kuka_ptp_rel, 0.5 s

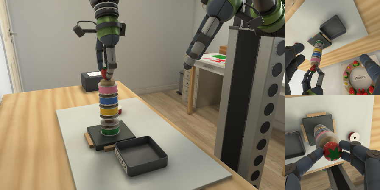R joints -32 49 39 20 -75 121, 633 131 231, -1 -28 -96, -4 -96 28, 27, tips 0 -24 145, 12 20 145, -12 21 146. L joints 25 -3 124 3 -74 -147, 502 354 297, 33 -29 -90, 66 75 0, 103, tips 0 61 146, 12 -59 147, -12 -59 147. Torso joints 835. Base. Camera 808 758 388, -39 -85 -34, -91 42 0

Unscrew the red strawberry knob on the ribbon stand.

R: PTP_REL {A1 0.06, A2 2.13, A3 -4.07, A4 -3.51, A5 -21.72, A6 -57.93}
R: GRIP(11.8)
R: SET_thumb({thumb_x 0.0, thumb_y 2.7, thumb_z -0.7})
R: SET_index({index_x 0.0, index_y -1.1, index_z -0.2})
R: SET_middle({middle_x 0.0, middle_y -2.1, middle_z -1.0})
L: PTP_REL {A1 -0.12, A2 0.13, A3 -0.19, A4 -0.11, A5 0.02, A6 0.09}
L: GRIP(103.8)
